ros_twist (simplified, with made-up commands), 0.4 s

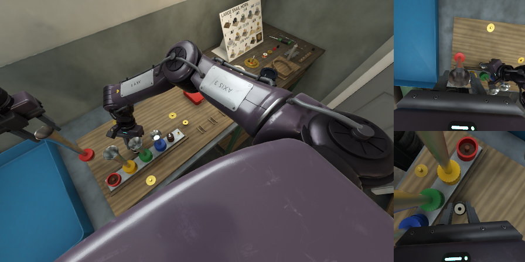R 505 57 69, -27 26 -93, 69 72 0, 30. L 544 223 315, -1 0 -100, 15 -99 0, 49. Camera 114 -35 703, 41 -28 -87, -55 -83 0

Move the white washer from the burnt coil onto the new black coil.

right_twist: {linear: {x: 0.020, y: -0.020, z: 0.031}, angular: {x: 0.00, y: 0.00, z: -0.01}}
right_gripper: {position: 0.040}
left_twist: {linear: {x: 0.000, y: 0.000, z: 0.000}, angular: {x: 0.00, y: 0.00, z: 0.00}}
left_gripper: {position: 0.039}
